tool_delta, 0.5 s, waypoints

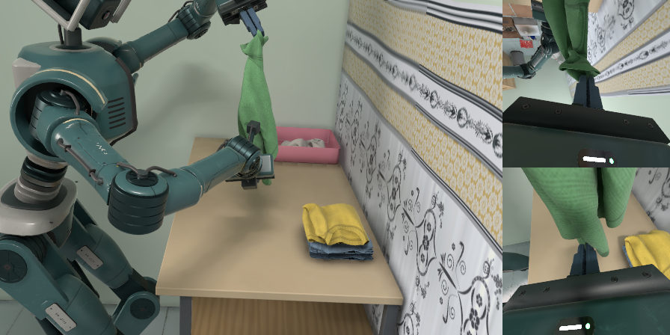R 35 491 1180, 15 57 80, 98 -17 -7, 3. L 24 159 1244, 43 57 -70, 88 -43 20, 3. Base. Camera 646, 2 37 93, 100 -6 0

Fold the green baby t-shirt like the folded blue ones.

R516499516501508502497 L467489516500494499503
